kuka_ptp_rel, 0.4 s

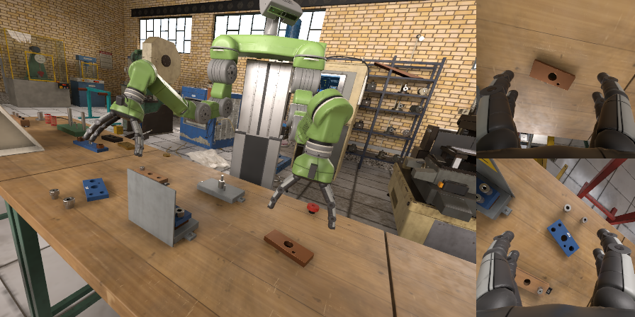R joints 15 -3 72 54 145 117 -166, 620 -327 162, 46 -5 -89, 33 -92 22, 126, tips 18 -74 147, 18 74 147, -18 74 147, -18 -74 147. L joints 7 28 39 46 60 -146 -44, 631 254 105, 3 -2 -100, 11 99 -2, 126, tips 18 74 147, 18 -74 147, -18 -74 147, -18 74 147. Torso joints 721. Base. Camera 1145 196 375, -93 -22 -30, -27 95 13

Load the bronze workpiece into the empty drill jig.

R: PTP_REL {A1 1.94, A2 1.31, A3 -4.84, A4 -0.43, A5 0.69, A6 -6.27, A7 3.34}
L: PTP_REL {A1 -2.15, A2 9.94, A3 -15.10, A4 -1.86, A5 -8.72, A6 9.25, A7 -24.88}
